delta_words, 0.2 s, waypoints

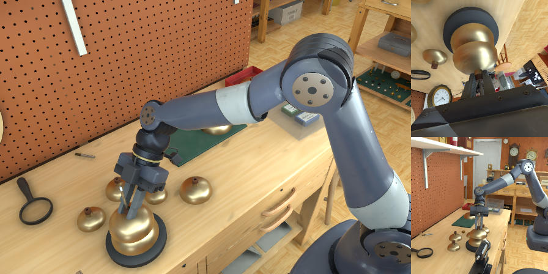R -189 590 406, -37 77 -53, 83 1 -56, 17. Base. Camera 715, -2 67 74, 100 2 0

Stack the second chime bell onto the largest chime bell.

R down 14 tipaway 0 close 17
